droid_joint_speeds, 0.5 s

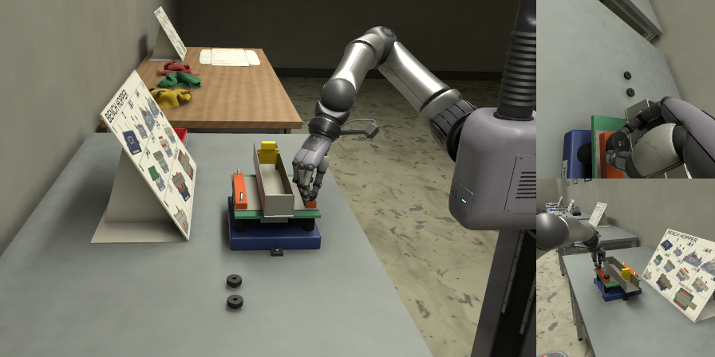R joints 143 50 49 129 -79 -40 25, 412 -44 107, -1 -1 -100, 69 72 -1, 8, tips 12 25 104, 13 56 105, 5 36 56, -9 34 51. Torso joints 636. Base. Camera 617 876 522, -12 -92 -38, -99 11 4

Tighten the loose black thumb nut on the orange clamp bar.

[0.19, -0.74, 0.04, 0.00, -0.11, -0.71, 2.24, 1.00, -0.004, -0.038, 0.021, -0.007, 0.039, 0.023, 0.001, 0.002, -0.006, 0.000, 0.002, -0.005, 0.001, 0.000, 0.000, 0.000]
